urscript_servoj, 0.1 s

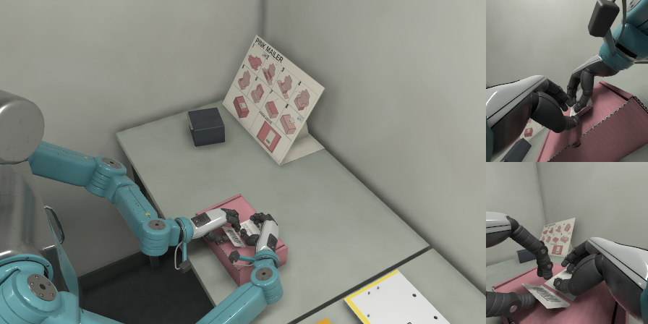R joints 42 18 -24 66 101 -49 -24, 601 -69 89, -6 86 -51, 88 28 37, 28, tips 18 26 124, 21 69 126, 4 70 126. L joints 59 -1 -82 91 -21 -93 83, 540 -72 105, 57 5 -82, -82 -6 -57, 22, tips 16 -27 124, 21 -64 125, 4 -65 125. Torso joints 294. Base. Camera 180 -758 1037, 37 65 -66, 87 -50 0
servoj([0.7296, 0.3170, -0.4200, 1.1591, 1.7617, -0.8511, -0.4203]) # right
rq_move(179) # right
set_thumb([0.018, 0.026, 0.124]) # right
set_index([0.021, 0.069, 0.126]) # right
set_middle([0.004, 0.070, 0.126]) # right
servoj([1.0304, -0.0261, -1.4352, 1.5824, -0.3674, -1.6303, 1.4489]) # left
rq_move(197) # left
set_thumb([0.016, -0.027, 0.124]) # left
set_index([0.021, -0.064, 0.125]) # left
set_middle([0.004, -0.065, 0.125]) # left
set_torso([0.294])
set_base([0.000, 0.000, 0.0000])

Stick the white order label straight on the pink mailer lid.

servoj([0.7216, 0.3048, -0.4181, 1.1219, 1.7594, -0.8542, -0.4733]) # right
rq_move(119) # right
set_thumb([-0.011, 0.003, 0.120]) # right
set_index([0.021, 0.069, 0.125]) # right
set_middle([0.004, 0.069, 0.125]) # right
servoj([1.0833, -0.0351, -1.4000, 1.5995, -0.1882, -1.6693, 1.4242]) # left
rq_move(201) # left
set_thumb([0.015, -0.029, 0.124]) # left
set_index([0.021, -0.063, 0.125]) # left
set_middle([0.004, -0.064, 0.125]) # left
set_base([0.000, 0.000, -0.0001])
